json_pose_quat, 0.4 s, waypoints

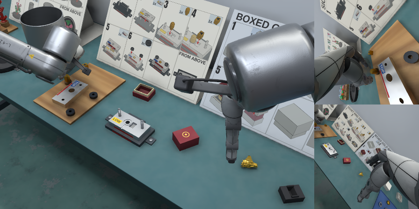R 384 -411 282, 0 0 -100, 100 0 0, 104, tips 9 -10 133, 25 112 135, 7 113 135, -11 113 131. L 699 122 59, 0 50 -86, -100 1 0, 21, tips 14 -24 134, 17 -76 136, 7 -47 81, -10 -43 72. Base. Camera -11 -396 688, 70 21 -69, 28 -96 -1
{"right": {"position": [0.384, -0.411, 0.282], "rotation": [0.002, -0.707, -0.707, 0.000], "gripper": 0.104, "thumb": [0.009, -0.010, 0.133], "index": [0.025, 0.112, 0.135], "middle": [0.007, 0.113, 0.135], "ring": [-0.011, 0.113, 0.131]}, "left": {"position": [0.699, 0.122, 0.059], "rotation": [0.184, -0.681, 0.685, 0.185], "gripper": 0.021, "thumb": [0.014, -0.024, 0.134], "index": [0.017, -0.076, 0.136], "middle": [0.007, -0.047, 0.081], "ring": [-0.010, -0.043, 0.072]}, "base": [0.000, 0.000, 0.000]}

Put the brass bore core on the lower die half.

{"left": {"position": [0.700, 0.121, 0.038], "rotation": [0.184, -0.681, 0.685, 0.183], "thumb": [0.015, -0.025, 0.134], "index": [0.016, -0.076, 0.136], "middle": [0.006, -0.047, 0.081]}}
